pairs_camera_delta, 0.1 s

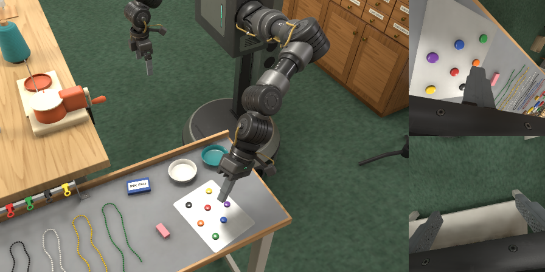R -233 -280 1466, 0 69 72, 46 64 -62, 110. L 50 167 1032, -37 88 29, -54 5 -84, 0. Camera 946, 0 -69 -72

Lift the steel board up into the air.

R: position x=+0 y=+15 z=+16 | L: position x=+0 y=+15 z=+16 grip=+1
